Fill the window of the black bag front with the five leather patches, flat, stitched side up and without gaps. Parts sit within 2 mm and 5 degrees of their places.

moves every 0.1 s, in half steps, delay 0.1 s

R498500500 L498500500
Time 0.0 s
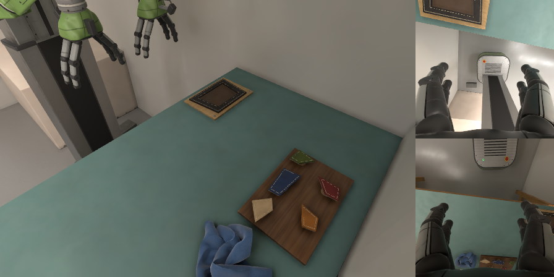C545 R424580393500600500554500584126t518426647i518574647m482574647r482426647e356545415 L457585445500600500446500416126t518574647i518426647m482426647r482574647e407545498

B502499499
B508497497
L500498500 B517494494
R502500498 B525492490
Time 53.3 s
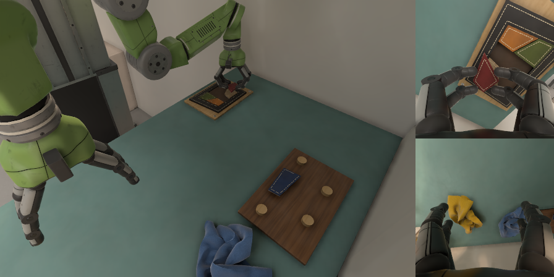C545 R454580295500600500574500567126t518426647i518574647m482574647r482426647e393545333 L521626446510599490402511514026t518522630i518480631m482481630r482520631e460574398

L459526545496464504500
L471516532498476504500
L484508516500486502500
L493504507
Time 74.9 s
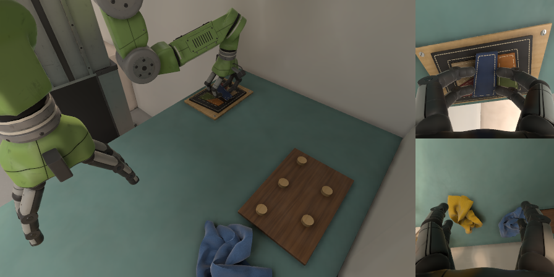C545 R454580295500600500574500567126t518426647i518574647m482574647r482426647e393545334 L512630440493600505422498437032t519525630i518477630m482473630r482527631e453575394

L491504505
hold
hold
hold
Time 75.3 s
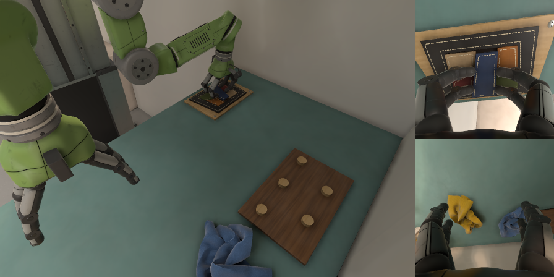C545 R454580295500600500574500567126t518426647i518574647m482574647r482426647e393545334 L510631441493600506424498436032t519525630i518477630m482473630r482527631e452575394

L500500500
L498504500
L498506500498500500500
L498506500
L500504500
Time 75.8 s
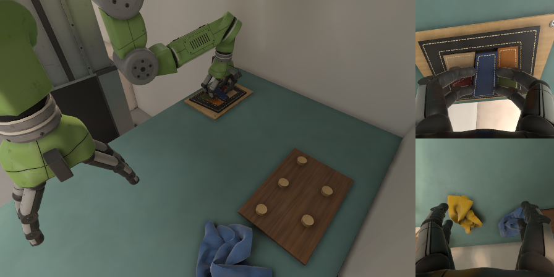C545 R454580295500600500574500567126t518426647i518574647m482574647r482426647e393545334 L510632441493600505424497436032t519525630i518477630m482473630r482527631e453575394

L498504500
L500502500
L500500498
L502498496
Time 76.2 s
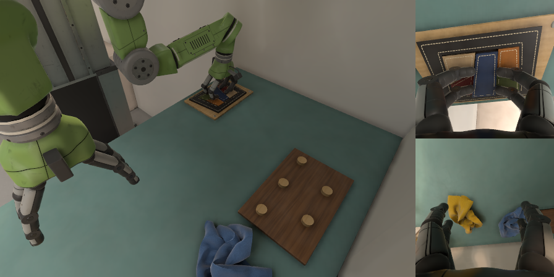C545 R454580295500600500574500567126t518426647i518574647m482574647r482426647e393545334 L511632441492600505424497436032t519525630i518477630m482473630r482527631e453575394

hold
L500500498498500498500
L500502500497500494500
L498502502495500495500
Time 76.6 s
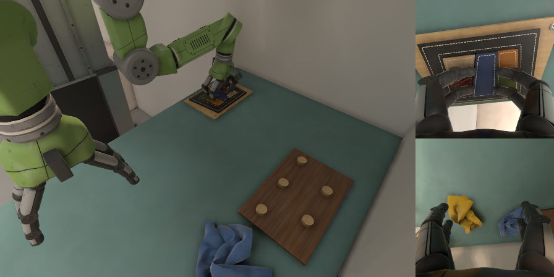C545 R454580295500600500574500567126t518426647i518574647m482574647r482426647e393545334 L511632440494600504423498436032t519525630i518477630m482473630r482527631e452575393

L498500500495500495500
L498500500
L498502500
hold
